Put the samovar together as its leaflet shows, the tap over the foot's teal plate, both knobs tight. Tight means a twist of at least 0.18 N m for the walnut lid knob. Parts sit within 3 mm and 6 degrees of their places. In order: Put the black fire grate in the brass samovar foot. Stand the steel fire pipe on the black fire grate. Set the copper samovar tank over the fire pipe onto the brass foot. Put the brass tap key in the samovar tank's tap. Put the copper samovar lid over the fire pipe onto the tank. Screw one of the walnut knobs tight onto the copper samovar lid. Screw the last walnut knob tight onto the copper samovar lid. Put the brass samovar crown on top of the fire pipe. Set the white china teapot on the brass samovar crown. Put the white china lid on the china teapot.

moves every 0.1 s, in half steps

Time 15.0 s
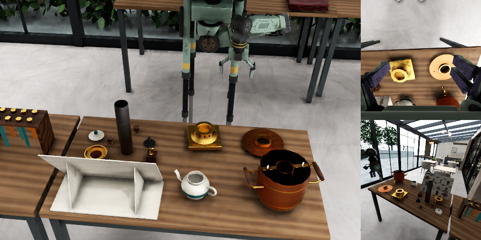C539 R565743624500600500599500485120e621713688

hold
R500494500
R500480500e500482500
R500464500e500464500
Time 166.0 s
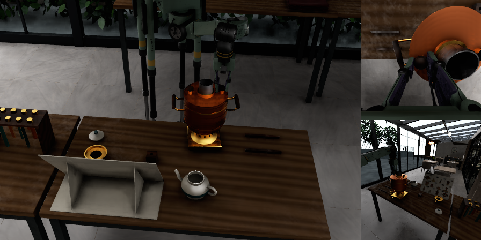C539 R545732586500600500401500512026e568706667

R497500500500482500507
R499500498500458500500
R502500499500430500500e498492501
R503500498500406500500
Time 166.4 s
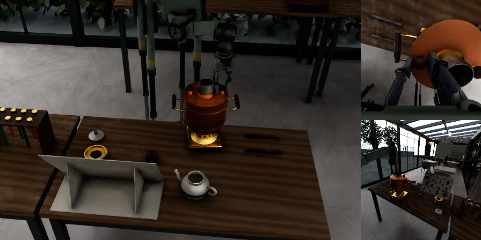C539 R545733586500600500402500482033e567705667

R505500496500396500500e497486502
R505500496500388500500
R506500501500388500500e499484508
R505500504500388500500
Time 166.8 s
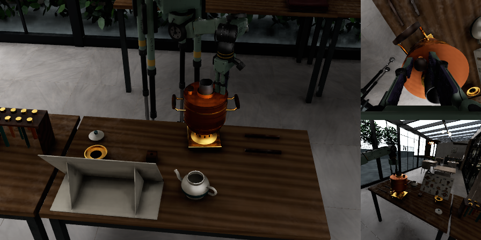C539 R546733586500600500453500412033e567702668

R504500505500386500500e500482510
R501500504500390500500
R499500506500392500500e499482513
R498500504500388500500
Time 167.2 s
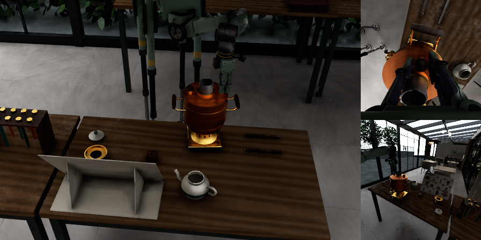C539 R546733586500600500533500405033e567699670

R495500504500390500500e496482508
R496500501500388500500
R496498498500388500500e492478509
R496500498500390500500
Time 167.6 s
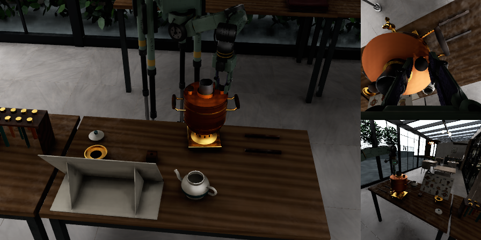C539 R545733587500600500592500460033e566695671

R496500495500388500500e496498498
R498500494500388500500
R501500494500390500500e499504496
R502500499499386498500
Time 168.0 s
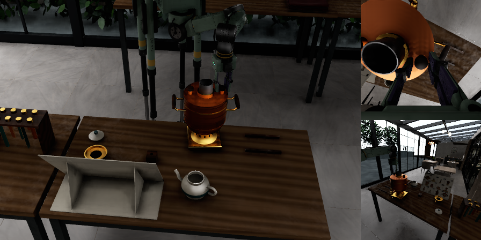C539 R545733586500600500592500539033e565694671

R501500502500388500500
R500500503500386500500e501500504
R498500501500398500500
R498500501500436500500e503504500
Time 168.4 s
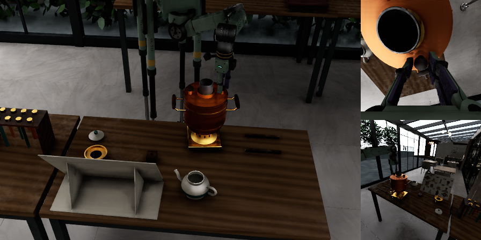C539 R545733586500600500538500592033e565694671

hold
hold
R500502500500500500500
hold
